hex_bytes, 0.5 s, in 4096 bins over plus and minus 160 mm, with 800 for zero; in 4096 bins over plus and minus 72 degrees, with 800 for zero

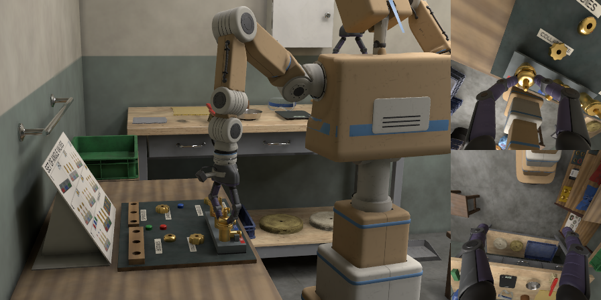R 468 157 2115, 0 100 0, -95 0 -30, 126, tips 0 -74 146, 0 74 147. L 2 508 1388, 0 100 0, -63 0 78, 26, tips 0 22 145, 0 -21 146. Base. Camera 609, 0 23 97, 100 -1 0

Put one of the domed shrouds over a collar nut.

8008008008008008000008008008008008008007FF7FB7FD800800800A2D8008B781F80072882B800800800
